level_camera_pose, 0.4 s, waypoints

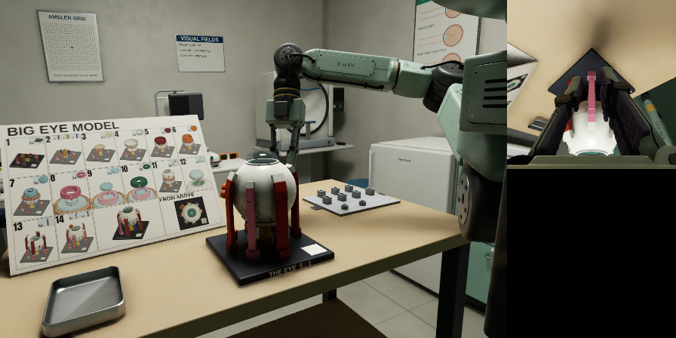R 62 136 722, -11 95 -29, 94 0 -34, 23. Base. Camera 282, -1 20 98, 100 4 0
R516534431489595471594500466023 B500500500

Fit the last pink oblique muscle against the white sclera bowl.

done
